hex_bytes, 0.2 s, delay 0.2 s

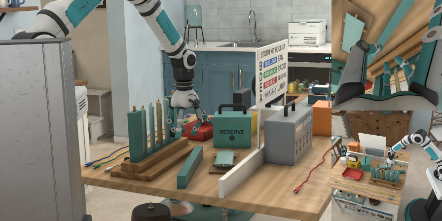R 53 477 1821, 1 100 0, -84 1 54, 42, tips 0 -29 146, 113 -37 129, 17 24 147, -17 24 147, -110 -36 132. Base. Camera 620, -1 21 98, 100 4 0

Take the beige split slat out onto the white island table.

7D28736F18077FF9E2BAB800800800800800800800800800800800800800800800800800800
